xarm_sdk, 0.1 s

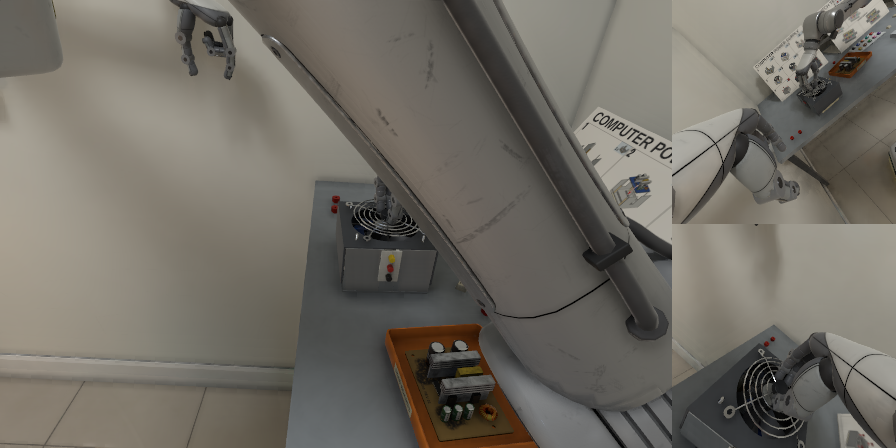R 544 -140 110, 9 11 -99, 65 75 14, 19, tips 16 33 134, 25 68 135, 7 69 136, -11 44 69. L 497 255 272, 0 0 -100, -56 83 0, 31, tips 13 -18 134, 16 -84 136, 7 -47 80, -11 -43 71. Base. Camera -1 -447 438, 69 52 -50, 63 -77 7
right.set_servo_cartesian([544.1, -140.3, 109.5, 172.0, -0.5, 138.9])
right.set_gripper_position(158)
right.move_thumb(15.7, 32.7, 133.8)
right.move_index(25.4, 67.7, 135.2)
right.move_middle(6.9, 68.6, 135.6)
right.move_ring(-10.6, 43.6, 69.5)
left.set_servo_cartesian([497.2, 255.2, 272.0, -179.9, -0.1, -145.9])
left.set_gripper_position(258)
left.move_thumb(13.2, -17.8, 134.4)
left.move_index(16.3, -84.1, 135.8)
left.move_middle(6.9, -46.8, 79.9)
left.move_ring(-10.8, -43.5, 71.4)
base.move(0.0, 0.0, 0.0)

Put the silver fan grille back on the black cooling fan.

right.set_servo_cartesian([544.2, -140.2, 109.9, 171.9, -0.5, 138.8])
right.set_gripper_position(35)
right.move_thumb(16.7, 42.7, 130.8)
right.move_index(24.4, 62.7, 133.2)
right.move_middle(6.9, 61.6, 132.6)
right.move_ring(-10.6, 43.6, 66.5)
left.set_servo_cartesian([497.1, 255.4, 272.0, -179.9, -0.1, -145.9])
left.set_gripper_position(257)
left.move_thumb(13.1, -17.8, 134.5)
left.move_index(16.3, -84.0, 135.8)
left.move_middle(6.9, -47.0, 80.0)
left.move_ring(-10.8, -43.5, 71.6)
